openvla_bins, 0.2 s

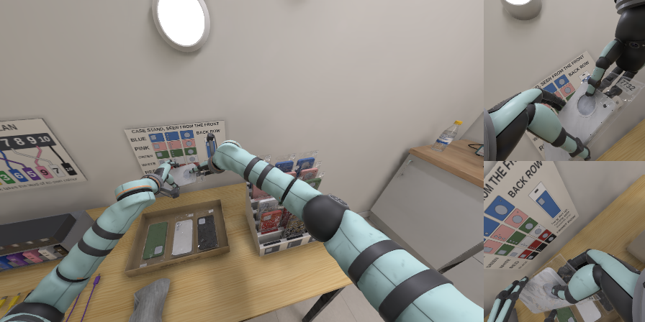R -177 42 603, -94 26 22, 29 26 92, 6, tips 13 27 104, 21 46 106, 5 45 105. L -243 57 601, 15 34 93, 18 91 -37, 76, tips 13 6 105, 17 -83 105, 3 -83 106. Base. Head 6 32. Camera 674, 0 -82 -57

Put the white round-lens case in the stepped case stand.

128 128 128 128 128 128 0 128 129 128 128 127 128 128 127 128 128 128 128 128 128 128 246 128 133 127 128 124 127 128 125 128 128 128 128 128 128
